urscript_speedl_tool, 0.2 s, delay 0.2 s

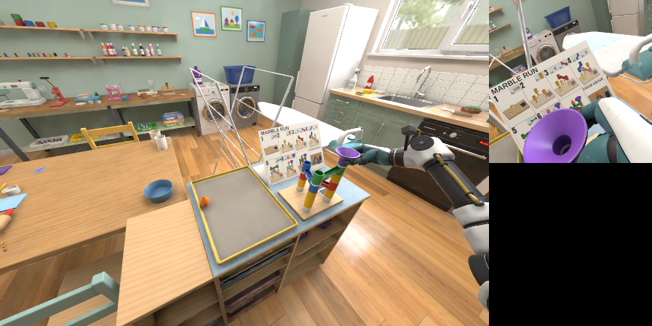R 408 360 537, -81 56 17, 23 5 97, 30, tips 15 23 124, 23 68 125, 6 68 125, -10 43 56, -22 41 51. Base. Head -14 31. Camera 1417, 1 58 81, 100 -1 0

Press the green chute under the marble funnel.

speedl(in_tool([-0.007, 0.000, 0.005, 0.00, 0.00, 0.00]), a=5)
rq_move(214)
set_thumb([0.000, 0.000, 0.000])
set_index([0.000, 0.000, 0.000])
set_middle([0.000, 0.000, 0.000])
set_ring([0.000, 0.000, 0.000])
set_little([0.000, 0.000, 0.000])
set_base([0.000, 0.000, 0.00])
set_head([0.00, 0.00])
